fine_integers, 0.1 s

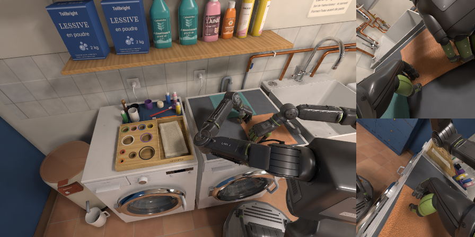R 323 191 21, 0 0 -100, -40 92 0, 22, tips 15 28 125, 21 65 126, 4 65 125, -13 66 122, -28 68 109. L 464 264 21, 0 -1 -100, -38 92 -1, 16, tips 16 -34 124, 21 -66 126, 4 -65 125, -13 -60 122, -28 -61 110. Base. Camera -304 457 788, 67 19 -72, 23 -97 -5
32307,19134,2125,6374,-30762,-62,2177,1542,2837,12457,2123,6506,12552,400,6523,12519,-1271,6575,12152,-2766,6783,10918,46417,26398,2116,-6131,30796,-89,1641,1558,-3424,12381,2107,-6604,12603,379,-6528,12529,-1277,-5957,12179,-2762,-6138,10958,0,0,0

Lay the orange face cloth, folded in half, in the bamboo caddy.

31782,20360,2018,6359,-30764,-90,2167,1550,2997,12403,2135,6737,12604,346,6675,12594,-1275,6621,12156,-2758,6767,10916,45983,27462,1884,-6159,30832,6,1552,1568,-3274,12435,2097,-6285,12543,382,-6355,12512,-1276,-5857,12179,-2758,-6085,10958,2,7,3
